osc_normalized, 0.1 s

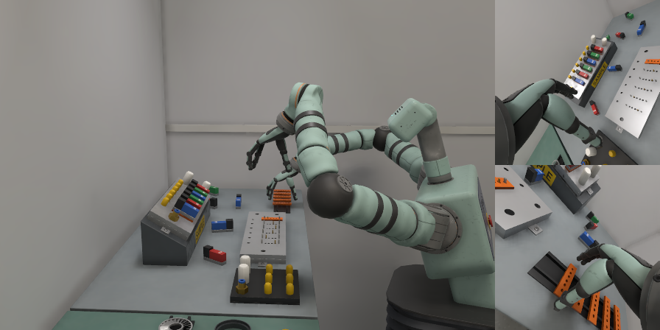R 640 -216 42, 0 0 -100, 95 31 0, 80, tips 12 -7 104, 17 85 105, 3 86 105. L 504 247 266, 0 0 -100, -100 0 0, 81, tips 13 10 103, 18 -89 104, 3 -90 105. Base. Camera 52 1368 549, 41 -89 -22, -91 -42 0

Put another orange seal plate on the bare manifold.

[0.001, -0.001, -0.035, 0.000, 0.002, 0.028, -0.98, 0.000, 0.000, 0.000, 0.000, 0.000, 0.000, 0.000, 0.000, 0.000, 0.000, 0.000, 0.000, 0.000, 0.000, 0.000, -1.00, 0.000, 0.000, 0.000, 0.000, 0.000, 0.000, 0.000, 0.000, 0.000, 0.000, 0.000, 0.000]
